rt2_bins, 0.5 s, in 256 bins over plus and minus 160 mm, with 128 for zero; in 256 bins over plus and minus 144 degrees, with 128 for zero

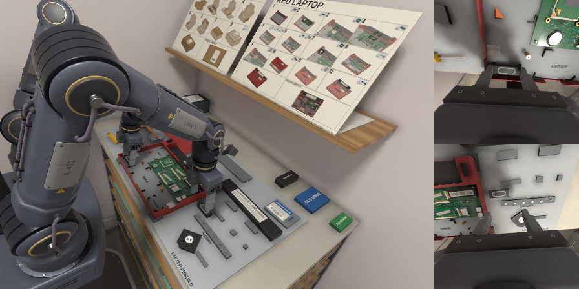R 423 -235 103, 1 0 -100, 1 -100 0, 68. L 328 125 42, -15 0 -99, 2 -100 0, 59. Base. Camera 134 -632 620, 53 64 -55, 81 -58 10

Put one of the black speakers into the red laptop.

0 128 128 128 128 128 128 97 125 128 124 128 122 128 131 128 128 128
